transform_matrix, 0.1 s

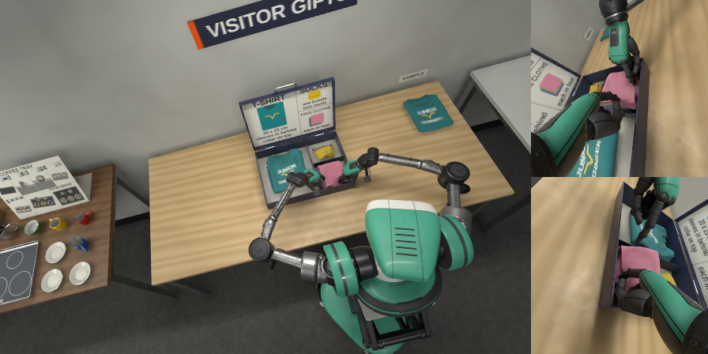R 514 -22 854, -7 -17 -98, 38 91 -18, 0, tips 33 78 94, 29 110 121, 6 40 64, -10 37 59, -22 37 55. L 511 179 904, -3 4 -100, -57 82 5, 0, tips 33 -78 94, 29 -110 121, 5 -40 63, -10 -37 59, -22 -37 54. Base. Camera -128 337 2270, 48 4 -87, -21 -97 -16
right matrix: -0.921 0.382 -0.075 0.514 0.389 0.905 -0.169 -0.022 0.003 -0.185 -0.983 0.854; gripper: 0.000; thumb: 0.033 0.078 0.094; index: 0.029 0.110 0.121; middle: 0.006 0.040 0.064; ring: -0.010 0.037 0.059; little: -0.022 0.037 0.055
left matrix: -0.820 -0.572 -0.030 0.511 -0.573 0.819 0.038 0.179 0.003 0.049 -0.999 0.904; gripper: 0.000; thumb: 0.033 -0.078 0.094; index: 0.029 -0.110 0.121; middle: 0.005 -0.040 0.063; ring: -0.010 -0.037 0.059; little: -0.022 -0.037 0.054
base: 0.000 0.000 0.000

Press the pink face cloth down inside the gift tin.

right matrix: -0.921 0.383 -0.077 0.515 0.390 0.904 -0.176 -0.023 0.002 -0.192 -0.981 0.853; index: 0.028 0.108 0.122; ring: -0.010 0.038 0.059; little: -0.022 0.038 0.055
left matrix: -0.820 -0.572 -0.030 0.511 -0.573 0.819 0.039 0.179 0.003 0.049 -0.999 0.905; middle: 0.005 -0.041 0.064; ring: -0.010 -0.038 0.058
